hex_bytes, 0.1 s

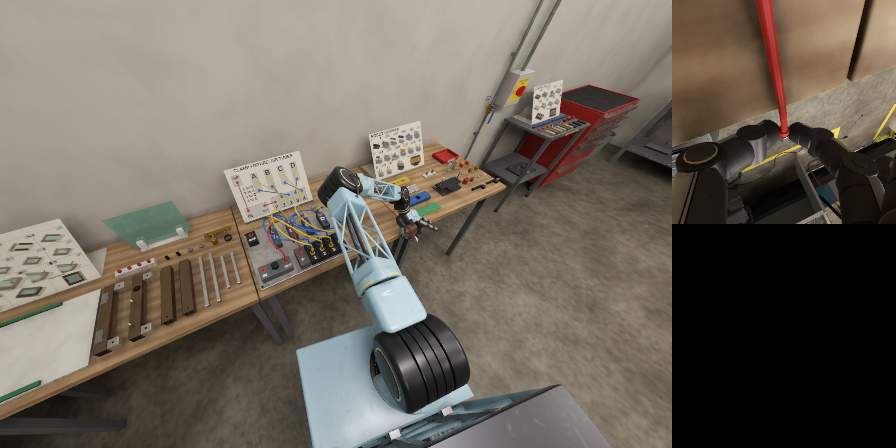R 427 978 774, 46 86 -22, 87 -39 29, 6, tips 0 -16 175, 30 113 166, 0 13 177, -30 110 169. Base. Head -17 49. Camera 1835, 0 75 66, 100 0 0

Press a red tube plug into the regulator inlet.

800800800800800800FFF8008008008007E580D800800800800800800800800800800800
